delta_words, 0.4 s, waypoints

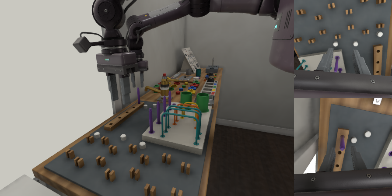R -57 194 764, 0 100 0, 98 0 -20, 32. L -83 136 400, 0 100 0, -75 0 66, 40. Base. Camera 327, -2 33 94, 100 5 0

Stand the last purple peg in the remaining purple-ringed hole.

R left 2 down 34 away 1 tipaway 0 close 32 L right 0 tipaway 0 B500500500
